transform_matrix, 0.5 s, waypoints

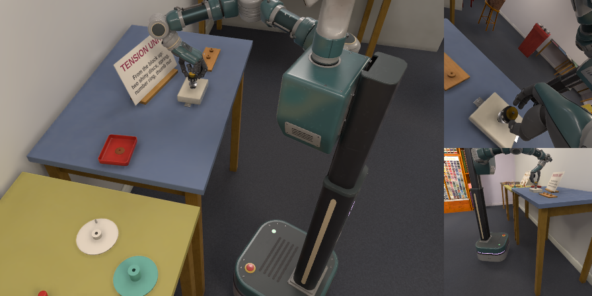R 548 -91 976, -1 0 -100, -87 -50 1, 31, tips 15 24 124, 24 70 125, 7 70 125, -10 40 66, -21 39 59. Base. Camera -176 835 1798, 37 -59 -72, -84 -55 1
matrix: 0.499 -0.866 -0.011 0.548 -0.866 -0.499 0.002 -0.091 -0.007 0.009 -1.000 0.976; gripper: 0.031; thumb: 0.015 0.024 0.124; index: 0.024 0.070 0.125; middle: 0.007 0.070 0.125; ring: -0.010 0.040 0.066; little: -0.021 0.039 0.059
base: 0.000 0.000 0.000

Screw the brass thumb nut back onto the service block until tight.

matrix: 0.500 -0.866 -0.007 0.555 -0.866 -0.500 0.000 -0.096 -0.004 0.006 -1.000 0.976; gripper: 0.028; thumb: 0.015 0.027 0.124; index: 0.024 0.066 0.125; middle: 0.007 0.066 0.125; ring: -0.010 0.041 0.066
